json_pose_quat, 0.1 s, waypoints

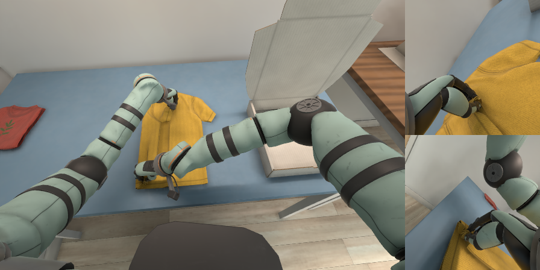R 309 208 22, 2 20 -98, 7 98 20, 0, tips 16 39 102, 20 52 106, 3 45 104. L 617 178 25, 0 0 -100, -97 24 0, 1, tips 14 -35 103, 17 -48 104, 3 -49 105. Base. Head 5 50. Camera 126 9 572, 55 5 -83, 9 -100 -1
{"right": {"position": [0.309, 0.208, 0.022], "rotation": [0.005, 0.036, 0.994, 0.098], "gripper": 0.000, "thumb": [0.016, 0.039, 0.102], "index": [0.020, 0.052, 0.106], "middle": [0.003, 0.045, 0.104]}, "left": {"position": [0.617, 0.178, 0.025], "rotation": [0.001, -0.615, 0.789, 0.001], "gripper": 0.001, "thumb": [0.014, -0.035, 0.103], "index": [0.017, -0.048, 0.104], "middle": [0.003, -0.049, 0.105]}, "base": [0.000, 0.000, 0.000], "head": [0.087, 0.872]}

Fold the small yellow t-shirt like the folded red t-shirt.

{"right": {"position": [0.308, 0.203, 0.022], "rotation": [0.003, 0.036, 0.995, 0.089], "gripper": 0.015, "thumb": [0.011, 0.021, 0.104], "index": [0.017, 0.054, 0.105], "middle": [0.004, 0.056, 0.105]}, "left": {"position": [0.618, 0.176, 0.026], "rotation": [0.000, -0.618, 0.786, 0.001], "gripper": 0.012, "thumb": [0.013, -0.025, 0.105], "index": [0.018, -0.055, 0.106], "middle": [0.004, -0.055, 0.106]}, "head": [0.090, 0.872]}
